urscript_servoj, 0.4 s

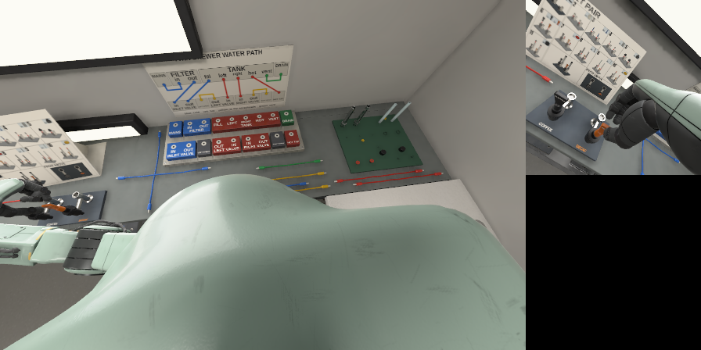R joints -67 55 59 -37 -103 66, 472 623 1078, 0 0 -100, 98 -19 0, 17, tips 19 38 149, 30 74 150, 8 74 150, -13 49 79. Torso joints 684. Base. Camera 86 -19 1641, 38 -14 -91, -34 -94 0
servoj([-1.1692, 0.9679, 1.0305, -0.6529, -1.7899, 1.1456])
rq_move(217)
set_thumb([0.019, 0.038, 0.149])
set_index([0.030, 0.074, 0.150])
set_middle([0.008, 0.074, 0.150])
set_ring([-0.013, 0.049, 0.079])
set_torso([0.684])
set_base([0.000, 0.000, 0.0000])

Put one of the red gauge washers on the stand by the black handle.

servoj([-1.1691, 1.0029, 1.0511, -0.6611, -1.8358, 1.1099])
set_index([0.030, 0.075, 0.150])
set_middle([0.008, 0.075, 0.150])
set_base([0.000, 0.000, -0.0005])
